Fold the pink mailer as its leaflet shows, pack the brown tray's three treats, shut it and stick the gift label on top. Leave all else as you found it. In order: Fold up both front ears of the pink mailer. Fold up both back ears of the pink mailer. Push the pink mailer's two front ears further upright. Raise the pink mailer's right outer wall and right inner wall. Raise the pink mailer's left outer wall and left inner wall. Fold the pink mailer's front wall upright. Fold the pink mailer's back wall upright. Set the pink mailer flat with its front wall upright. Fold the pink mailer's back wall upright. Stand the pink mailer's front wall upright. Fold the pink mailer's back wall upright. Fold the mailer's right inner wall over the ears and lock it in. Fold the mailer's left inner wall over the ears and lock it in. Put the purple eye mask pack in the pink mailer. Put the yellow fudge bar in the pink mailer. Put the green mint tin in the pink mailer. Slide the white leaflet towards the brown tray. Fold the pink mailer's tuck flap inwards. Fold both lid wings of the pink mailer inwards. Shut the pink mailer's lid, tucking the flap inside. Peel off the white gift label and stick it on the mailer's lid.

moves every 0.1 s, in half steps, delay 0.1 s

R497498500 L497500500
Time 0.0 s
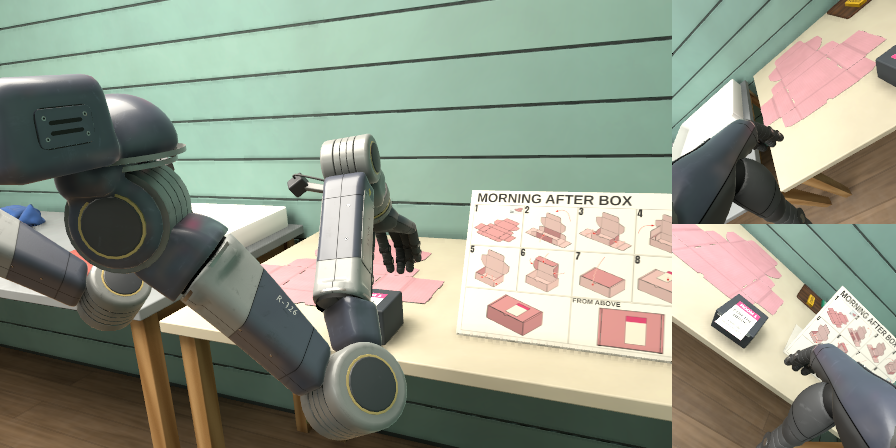C515 R510581471500600500543500590096t515488623i521606624m504606625r487607622l472604602e496584392 L410576537500600500457500410096t515512623i521394624m504394625r487393622l472396602e408574458

Lm500502500
Li498500500m500519499r500511501l500502501
Li496500500m500544485r500542494l502524507
Li495500500m501555462r502564467l506554496
Lm502541456r503551448l507561468
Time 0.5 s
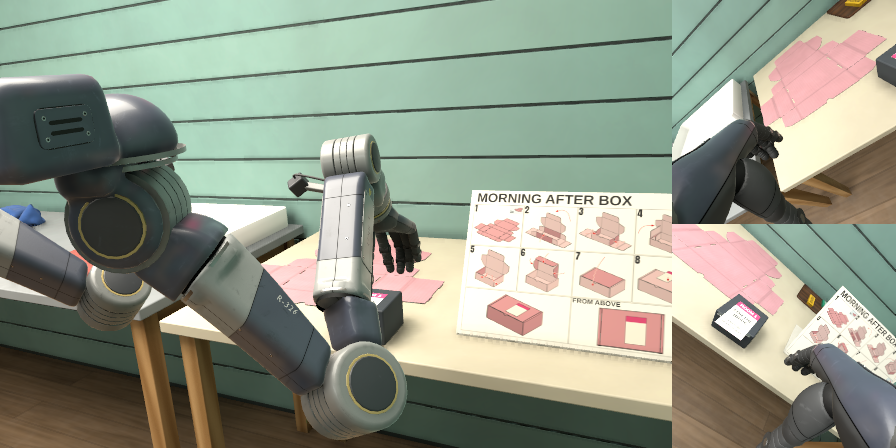C515 R510581471500600500543500590096t515488623i521606624m504606625r487607622l472604602e496584392 L410576537500600500457500410081t515512623i517394624m504438610r488437614l474423609e408574458

Li498500500m502518469l504538454
Lm501504487r501504479l502511463
Lm500501493l500500484
Lr500500495l501500494
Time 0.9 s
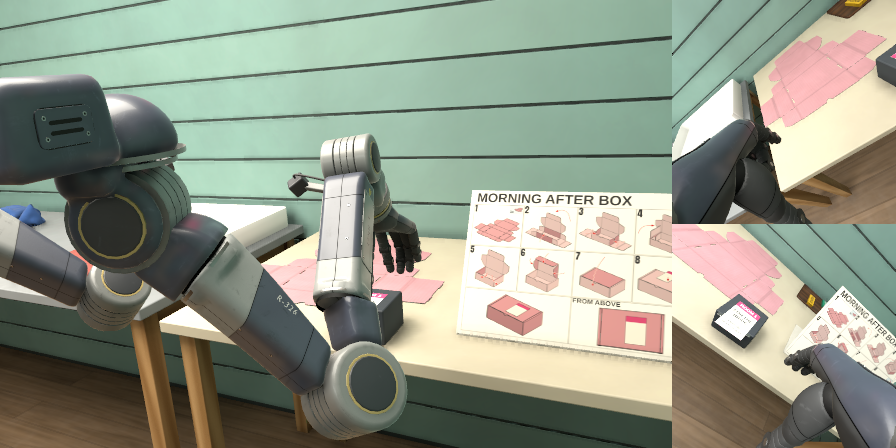C515 R510581471500600500543500590096t515488623i521606624m504606625r487607622l472604602e496584392 L410576537500600500457500410072t515512623i516395624m506456579r490461571l479461563e408574458

Rm500498500
Ri498500500m500481499r500489501l500498501
Ri496500500m500456485r500458494l502476507 Lr500499499
Ri495500500m502445462r502437467l506446496
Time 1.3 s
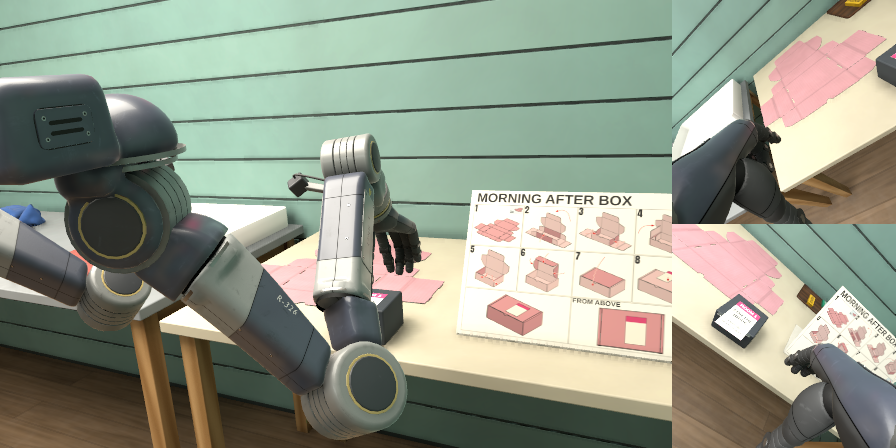C515 R510581471500600500543500590092t515488623i519606624m504584623r487591622l472598605e496584392 L410576537500600500457500410072t515512623i516394624m506456575r490460567l479461559e408574458

Rm502458456r503449447l507439468
Ri498500500m502482469r502476456l505461455
Rr501496479l501489465
Rm500499494l500501483
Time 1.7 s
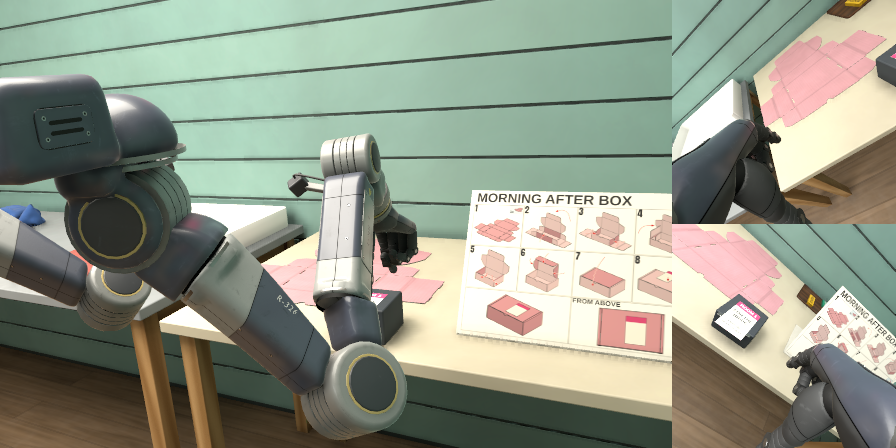C515 R510581471500600500543500590071t515488623i516604624m506544580r490540572l479538570e496584392 L410576537500600500457500410072t515512623i516394624m506456575r490460566l479461559e408574458

Rm500500495r500500498
Rr500501496l501500497 L497498500
L498494501502502499500
Rr500500498 L499488506504506499500e495502511
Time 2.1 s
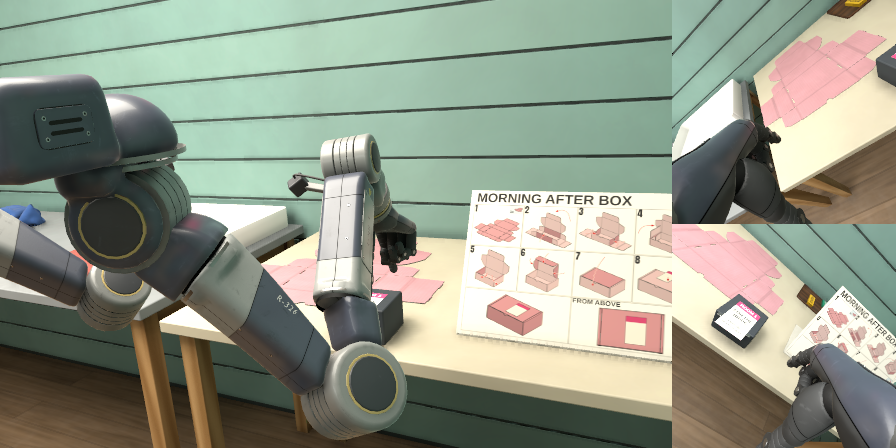C515 R510581471500600500543500590072t515488623i516605624m506544575r490540568l479539560e496584392 L410576537500600500457500410072t515512623i516394624m506456575r490460566l479461559e408574458

Rr500500499 L501480512510510500500e491504519
L505476516513512501500e488506524
L506470518513516501500e485506531
L505464521517520503500e483506537
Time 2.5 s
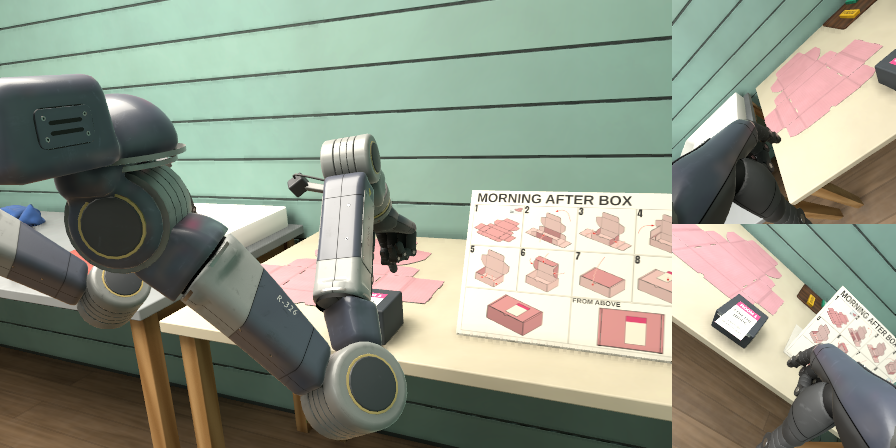C515 R510581471500600500543500590072t515488623i516605624m506544574r490540566l479539560e496584392 L412570541500600509448507415072t515512623i516394624m506456575r490460566l479461559e406575463

L506460522520524503500e478508541
L506460522522528506500e471508546
L508460521523530508500e467510546
L508464521524534512500e460510551
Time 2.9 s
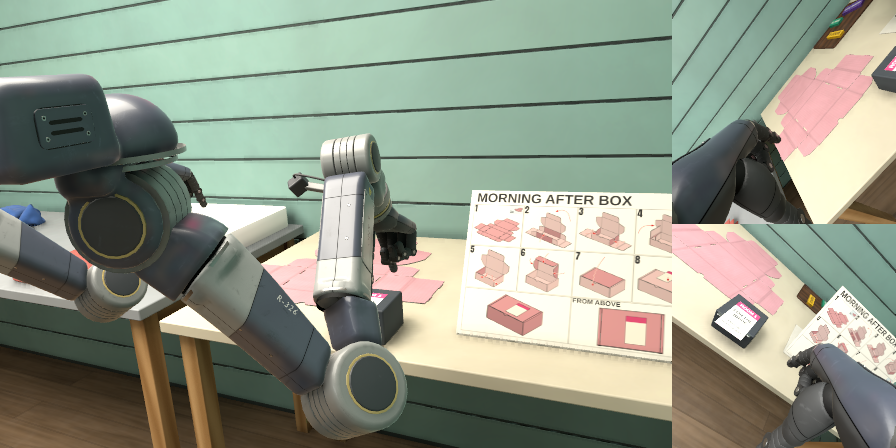C515 R510581471500600500543500590072t515488623i516605624m506544574r490540566l479539560e496584392 L414563546498597523433516427072t515512623i515394624m506456575r490460566l479461559e402576470

L506470518523536515500e453512554
L505478516523538518500e446512554
L503488515522540521500e439512552
L501500512520540525500e432512549
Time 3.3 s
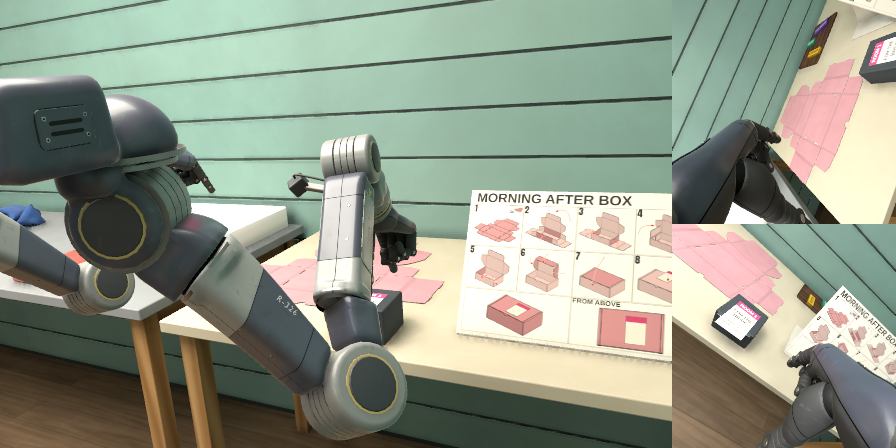C515 R510581471500600500543500590072t515488623i516605624m506544574r490540566l479539560e496584392 L416557551494591540414516451072t515512623i515394624m506456575r490460566l479461559e392578482

L496514508516542525500e424512545
L490528507512542526500e419512542
L484544505507540527500e416512534
L478560501503540528500e411512527
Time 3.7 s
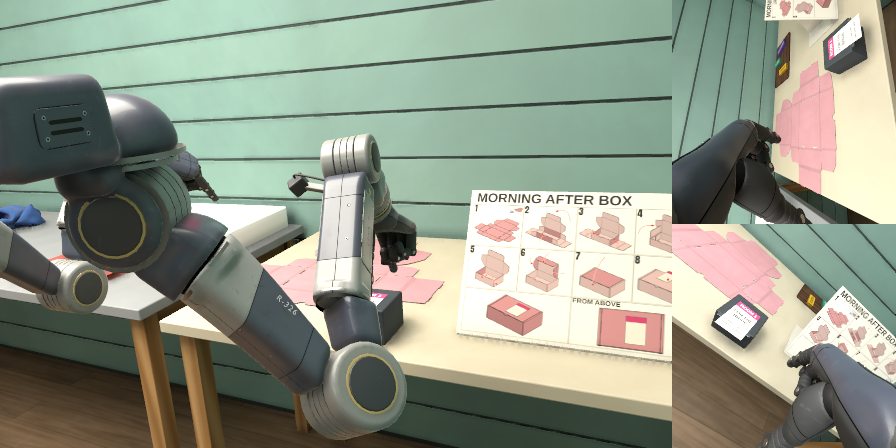C515 R510581471500600500543500590072t515488623i516605624m506544574r490540566l479539560e496584392 L414563553490584553401498485072t515512623i515394624m506456575r490460566l479461559e371582493

L472570496496540525500e408510520
L465582489489538523500e409510511
L460588482485536521500e411508503
L454592477482532516500e412508495
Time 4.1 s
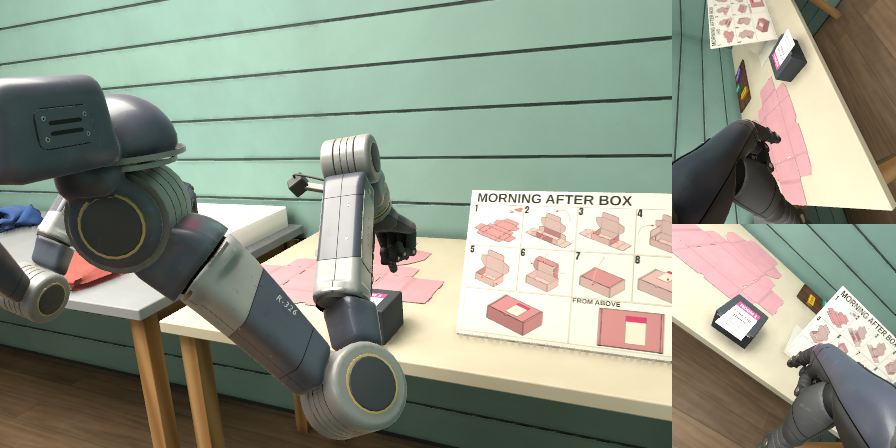C515 R510581471500600500543500590072t515488623i516605624m506544574r490540566l479539560e496584392 L407580551490585551403480515072t515512623i515394624m506456575r490460566l479461559e351584496

L449592470477526512500e415508488
L448592466473522507500e421506483
L449588460472520503500e426506477
L450582455472516498500e433506472
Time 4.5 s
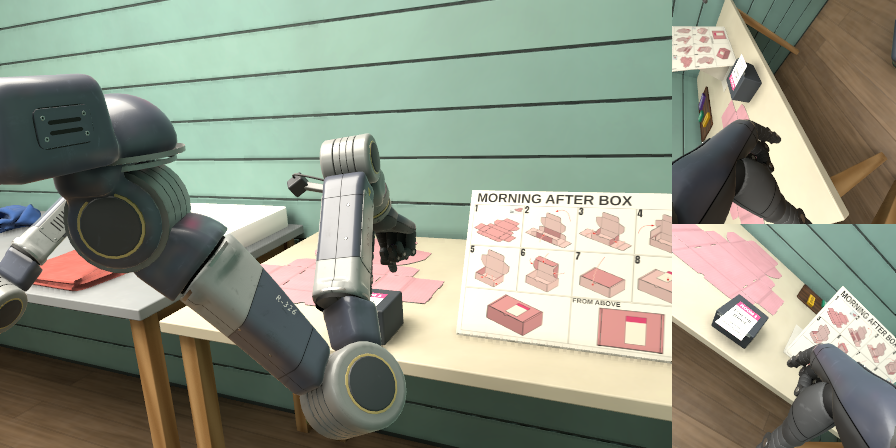C515 R510581471500600500543500590072t515488623i516605624m506544574r490540566l479539560e496584392 L397601544492593536409479536072t515512623i515394624m506456575r490460566l479461559e333586491

L452574451472512496500e439506470
L456566450473510493500e445504468
L464558450473506493500e453502470
L469552451474504492500e460502469
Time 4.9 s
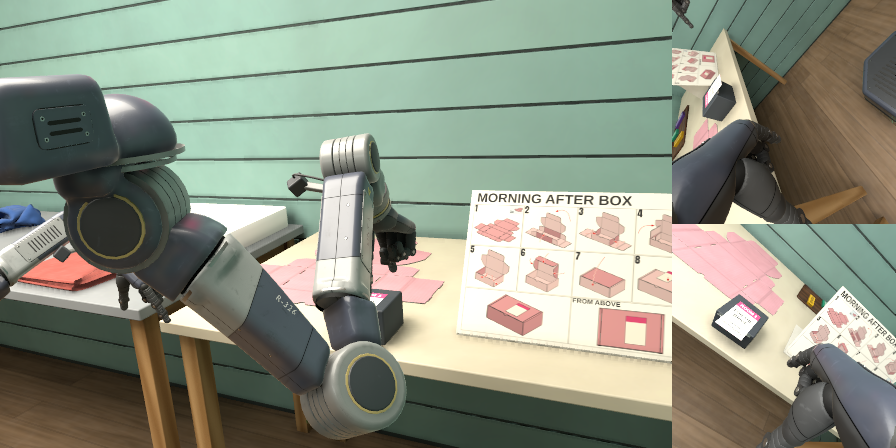C515 R510581471500600500543500590072t515488623i516605624m506544574r490540566l479539560e496584392 L388616532499599517412491546072t515512623i515394624m506456575r490460566l479461559e321588484

L473544453477502489500e466504470
L477536458480502490500e472504471
L480528462483500490500e478502476
L486522468484500492500e481500481
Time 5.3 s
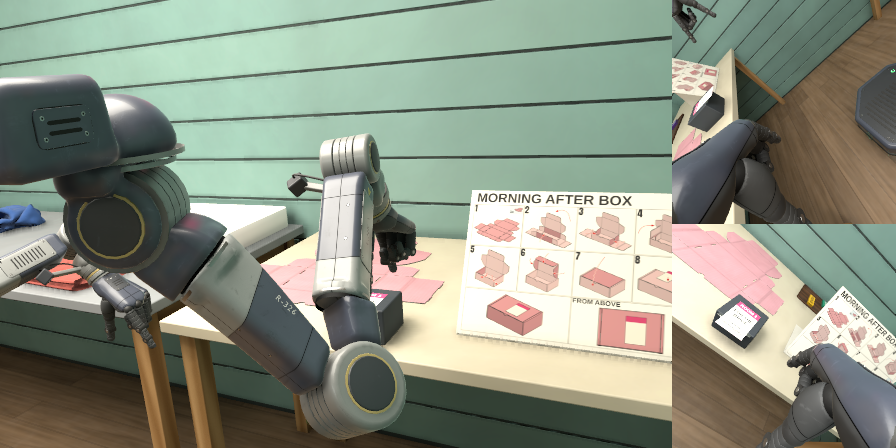C515 R510581471500600500543500590072t515488623i516605624m506544574r490540566l479539560e496584392 L383625523507600502412505547072t515512623i515394624m506456575r490460566l479461559e314589477

L490518473488500494500e487500485
L492512479492500496500e490500490
L495506486495498496500e494500495
hold
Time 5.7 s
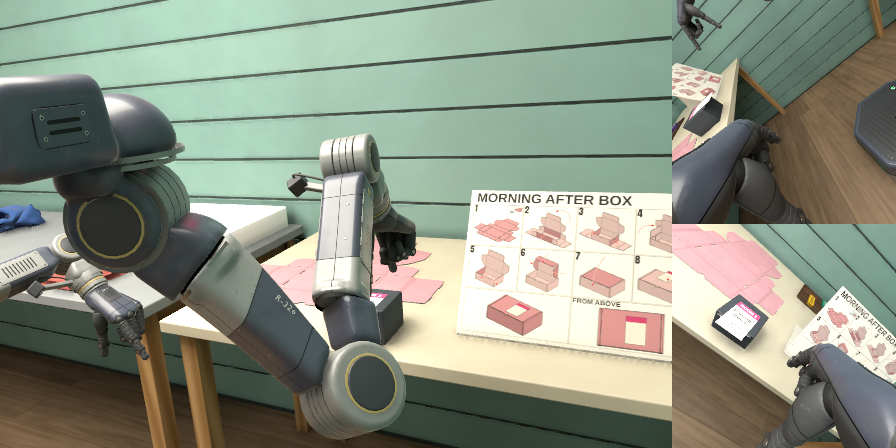C515 R510581471500600500543500590072t515488623i516605624m506544574r490540566l479539560e496584392 L381628518510599495412511546072t515512623i515394624m506456575r490460566l479461559e312589475

hold
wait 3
L498498497
hold
hold
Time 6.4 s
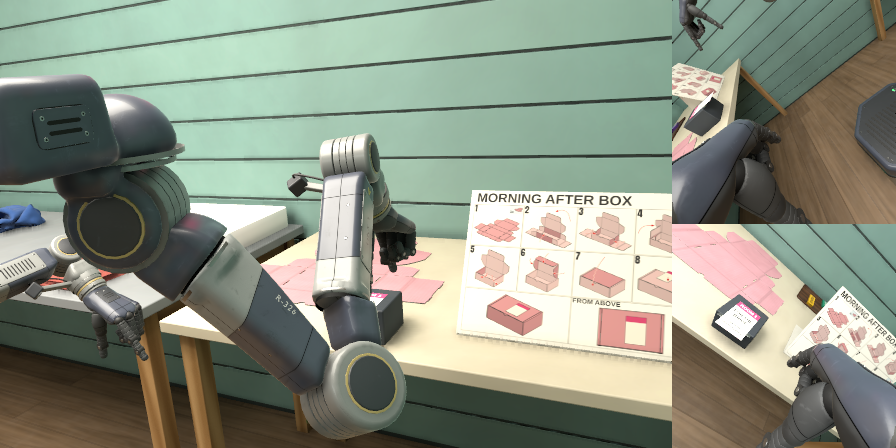C515 R510581471500600500543500590072t515488623i516605624m506544574r490540566l479539560e496584392 L381628518511599495412512546072t515512623i515394624m506456575r490460566l479461559e311589474

hold
R483508500502486499500t500508501i500492501
R468516501503472500500t500512501i500489501
R461518501503466500500t500512501i500488501
R461518501503466500500t500510498i499487492
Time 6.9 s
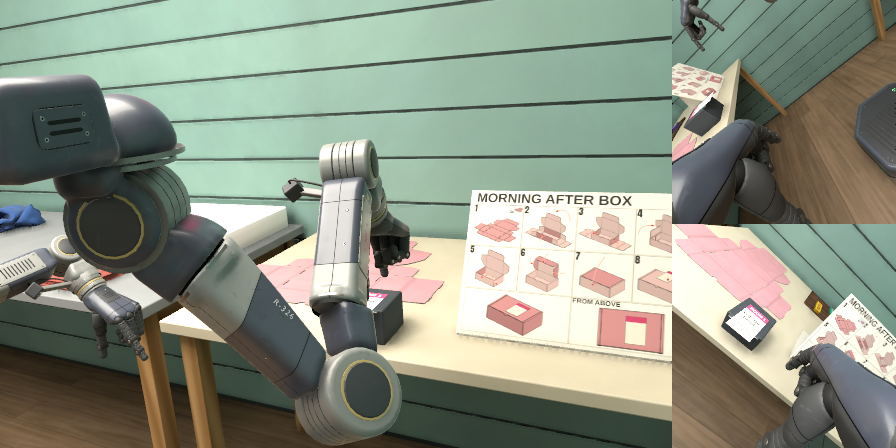C515 R506583471500600501531499595058t515497624i516596625m506544574r490540566l479539560e493587391 L381628518511599495412512546072t515512623i515394624m506456575r490460566l479461559e311589474

R461520501504466502500t500511491i500486486
R461520501504466502500t501513483i501488483
R461520501503466500500t500510485i500497492
R462518503503466500500t499504492i500497496
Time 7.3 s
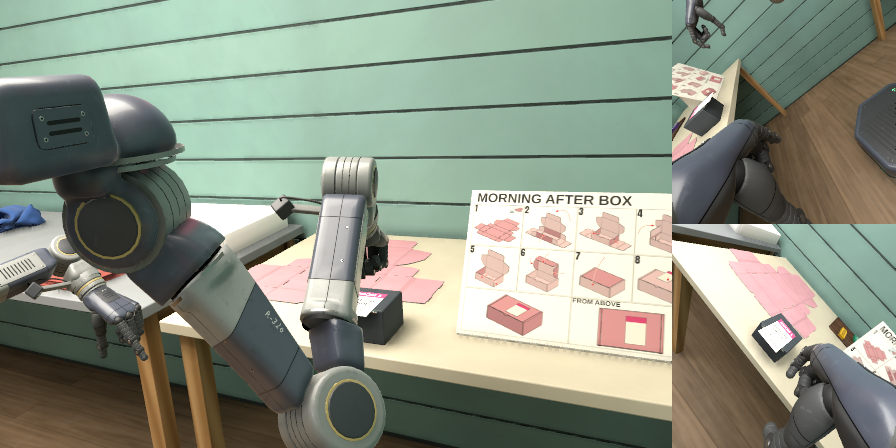C515 R498587472499600503509497600036t516510616i516580612m506544574r490540566l479539560e489590390 L381628518511599495412512546072t515512623i515394624m506456575r490460566l479461559e311589474

R462518503504468502500t499501500
R462520503502468503500t500507500i501492497m500500498r500500498l500500498e491506494
R463520500501466502500t500503499i500499500m500500499r500500499l500500499
R466518500503468500500t501509496i501494498m500500498r500501498l500500498
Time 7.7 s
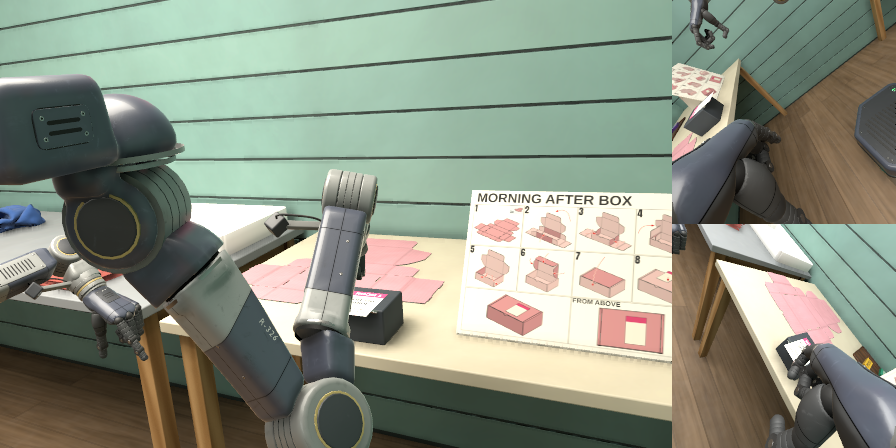C515 R489592473497600504480495598026t515518609i516574607m506544573r490540565l479539559e486592389 L381628518511599495412512546072t515512623i515394624m506456575r490460566l479461559e311589474

R478510501503482500500t501498498i500503500m500500501r500500501l500500501
hold
hold
R500500497500500500500t500498500
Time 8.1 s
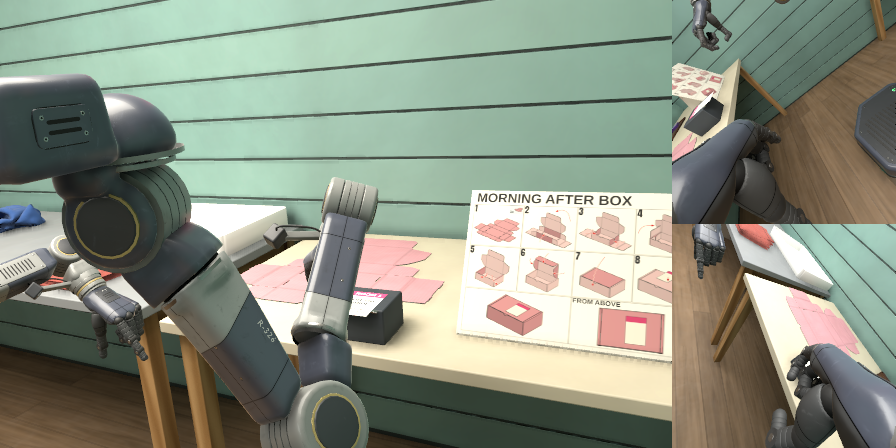C515 R485594473496600505469494595027t516518606i517576607m506544574r490540566l479539559e485593389 L381628518511599495412512546072t515512623i515394624m506456575r490460566l479461559e311589474

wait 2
R499498498
hold
B502500500
B507500500
B514499500
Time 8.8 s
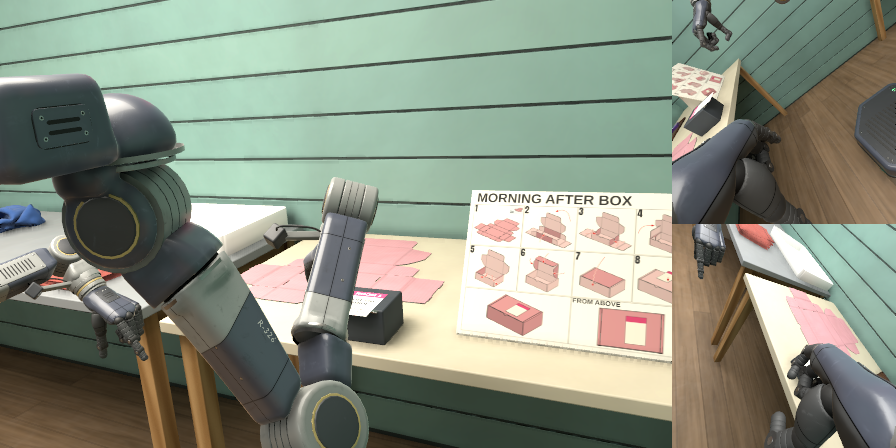C515 R485594473496600505469494595028t516517606i516576607m506544574r490540566l479539560e485593389 L381628518511599495412512546072t515512623i515394624m506456575r490460566l479461559e312589474

B522498500
B530498500
B537498500
B543497499
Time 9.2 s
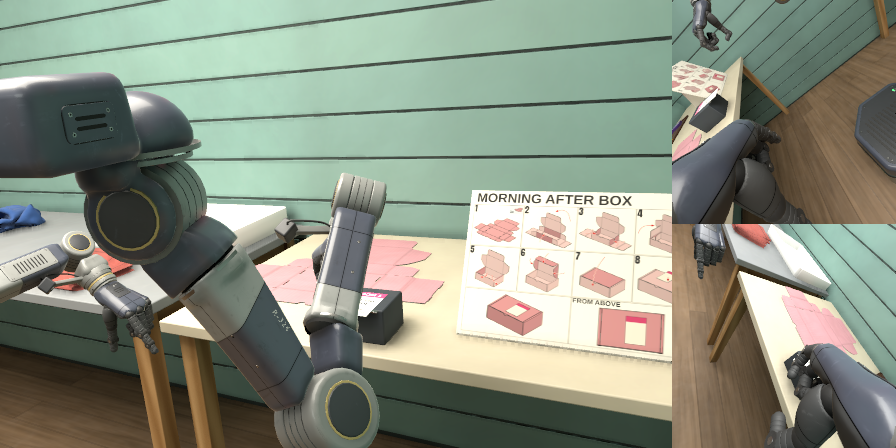C515 R490594481496600505469494595028t516517606i516576607m506544574r490540566l479539560e489593397 L386627525511599495412512546072t515512623i515394624m506456575r490460566l479461559e316589482

B547496499
B552496500
B556497500
B558497499
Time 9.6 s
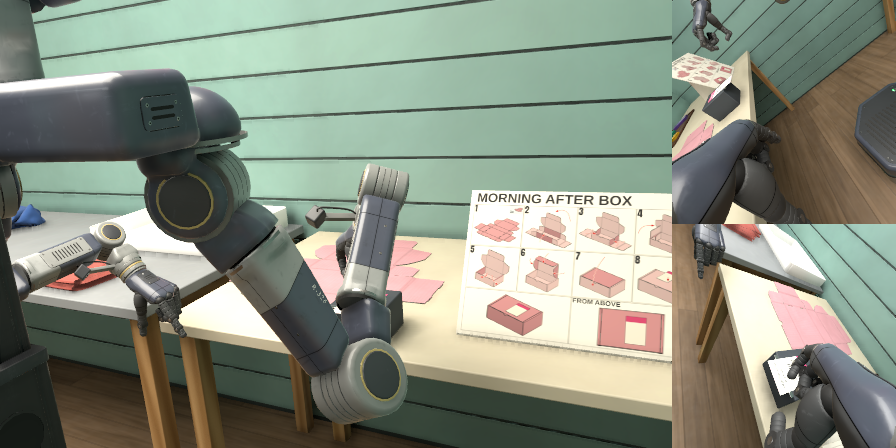C515 R502594502496600505469494595028t516517606i516576607m506544574r490540566l479539560e503593420 L398627546511599495412512546072t515512623i515394624m506456575r490460566l479461559e329589506

B560496499
B561496500
B561496500
B560496499
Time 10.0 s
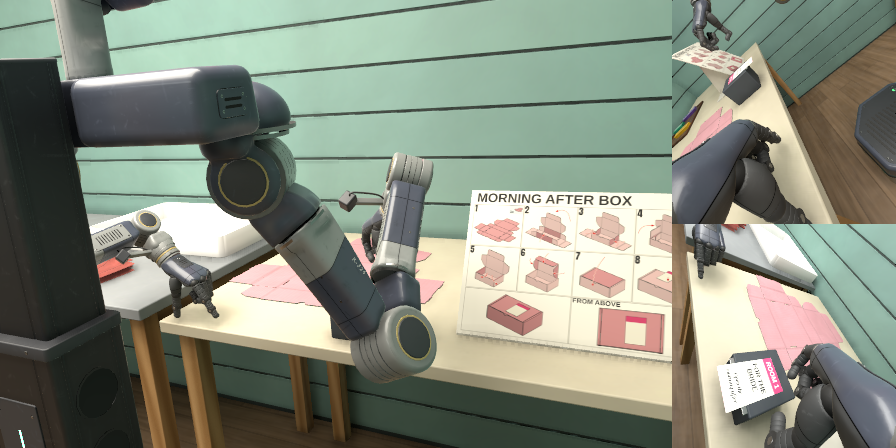C515 R513594522496600505469494595028t516517606i516576607m506544574r490540566l479539560e512593437 L409628566511599495412512546072t515512623i515394624m506456575r490460566l479461559e339589523

B558496499
B554496500
B550497500
B546497500
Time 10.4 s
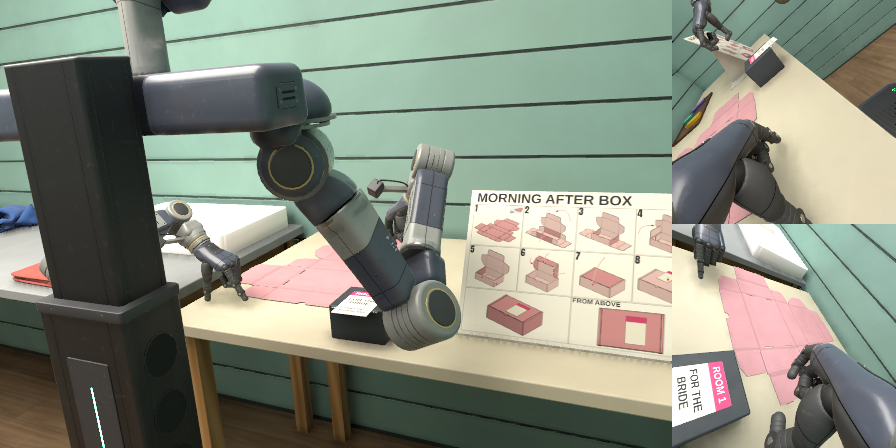C515 R527594546496600505469494595028t516517606i516576607m506544574r490540566l479539560e527593464 L423628591511599494412512546072t515512623i515394624m506456575r490460566l479461559e355589550

B540497499
B534498500
B527498500
B520499500
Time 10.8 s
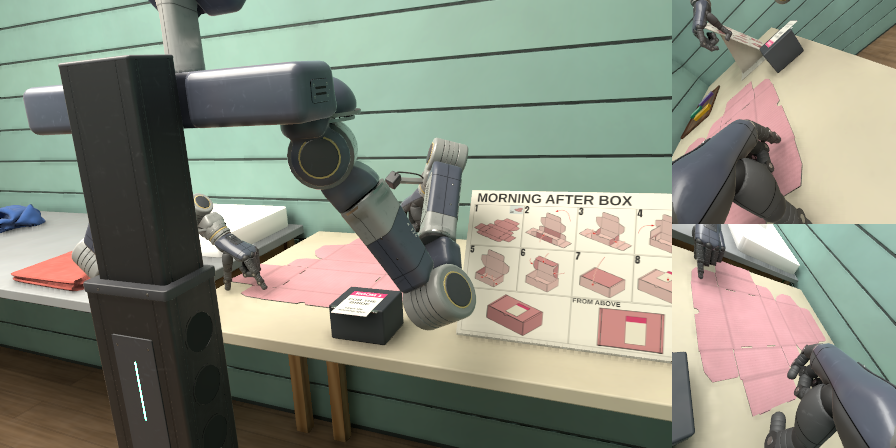C515 R535595560496600505470494595028t516517606i516576607m506544574r490540566l479539560e534593475 L431628604511599494412512546072t515512623i515394624m506456575r490460566l479461559e361589561

B512499500
hold
hold
hold
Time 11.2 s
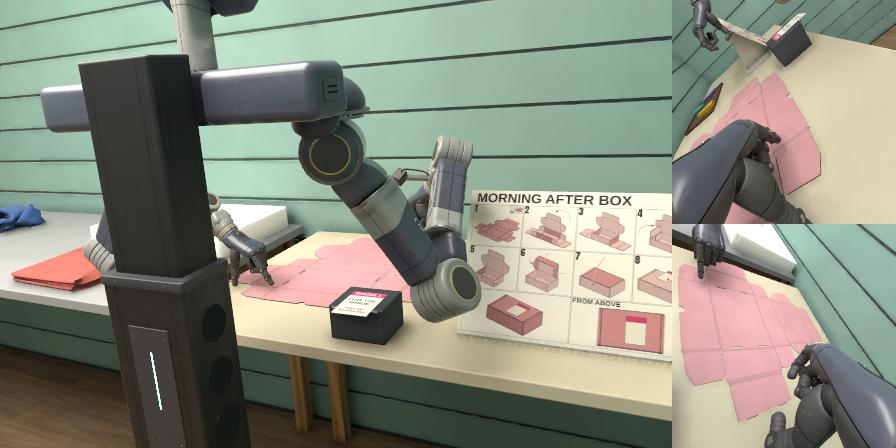C515 R538594565496600505469494595028t516517606i516576607m506544574r490540566l479539560e537593480 L434628609511599494412512546072t515512623i515394624m506456575r490460566l479461559e364589566

hold
hold
R483514490501486502500
R463526477503470500500
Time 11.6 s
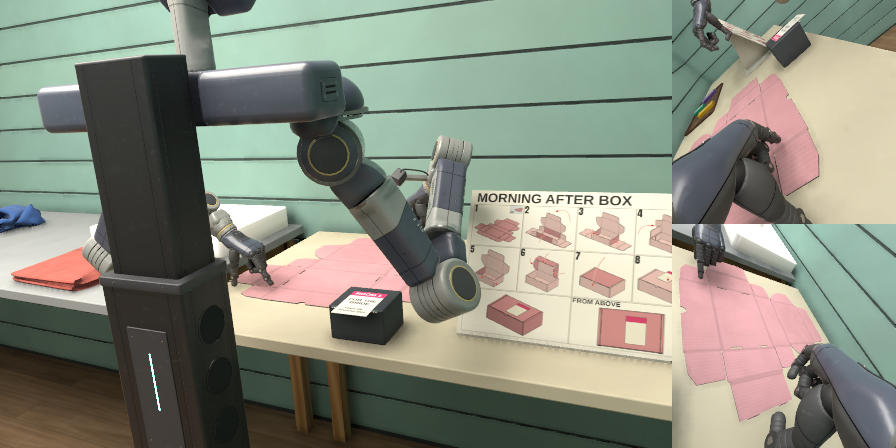C515 R538595564496600505468494595028t516517606i516576607m506544574r490540566l479539560e535593479 L434628609511599495412512546072t515512623i515394624m506456575r490460566l479461559e364589566

R455532473503464500500
R456534478503466500500
R457538482503466500500
R459540485503464500500
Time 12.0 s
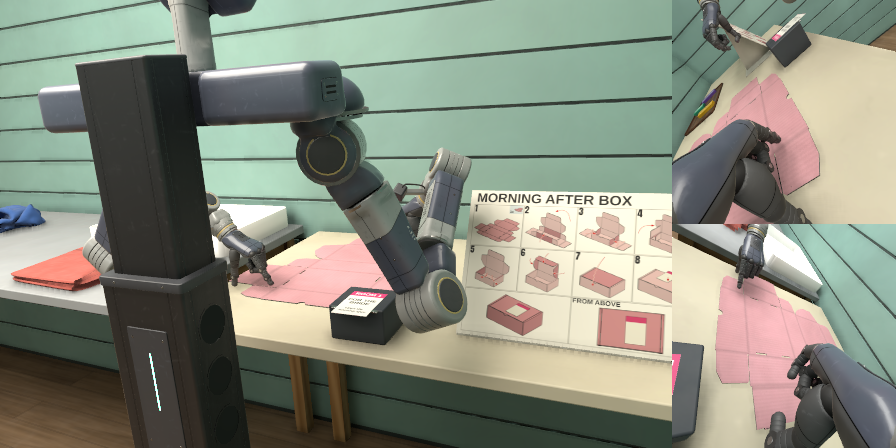C515 R528602559494600506445492583028t516517606i516576607m506544574r490540566l479539560e527598477 L434628609511599495412512546072t515512623i515394624m506456575r490460566l479461559e364589566

R461544491501464502500
R460550500502466503500
R460556510504466502500
R463562520503466500500e505498511
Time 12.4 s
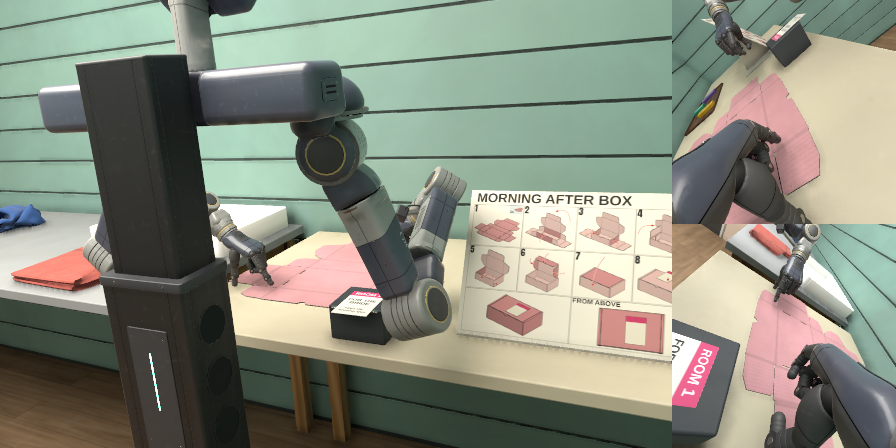C515 R519613559491599506425489566028t516517606i516576607m506544574r490540566l479539560e523600478 L434628609511599495412512546072t515512623i515394624m506456575r490460566l479461559e364589566

R469568535503468500500e525492521
R476568545503472500500
R485544531
R494514509502496499500
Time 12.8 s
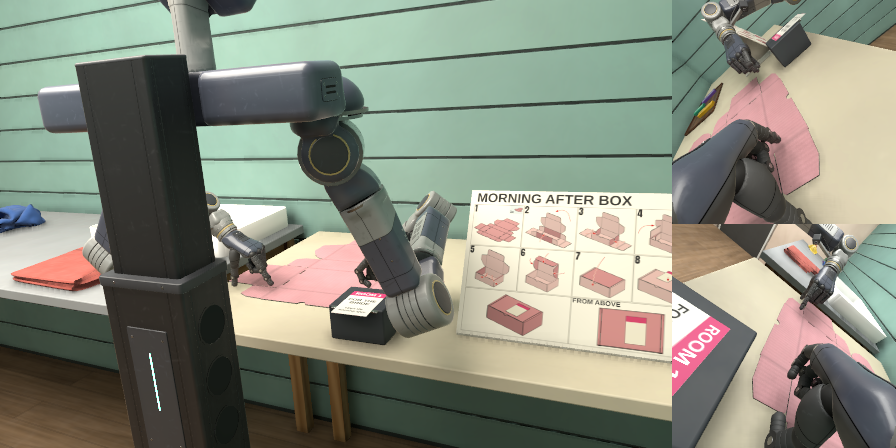C515 R513627567489599505412488547028t516517606i516576607m506544574r490540566l479539560e528598483 L434628609511599495412512546072t515512623i515394624m506456575r490460566l479461559e364589566

hold
hold
hold
hold
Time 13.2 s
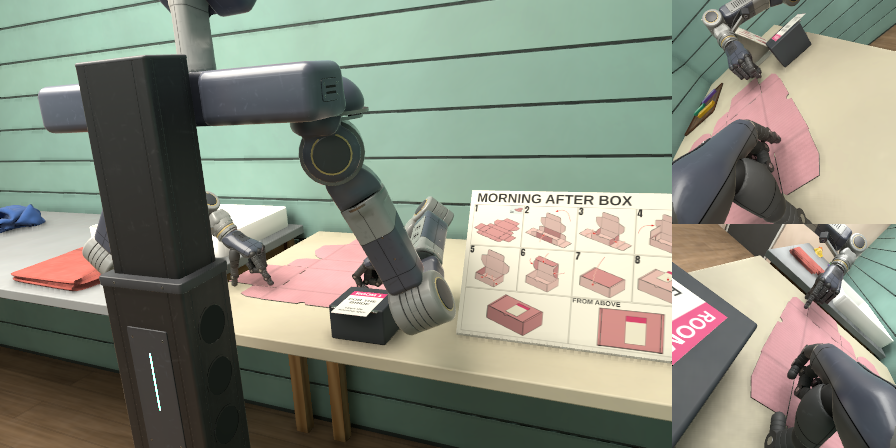C515 R513628567490599506412488547028t516517606i516576607m506544574r490540566l479539560e527599483 L434628609511599495412512546072t515512623i515394624m506456575r490460566l479461559e364589566

R500498497
hold
hold
hold
Lt500492501i500508501
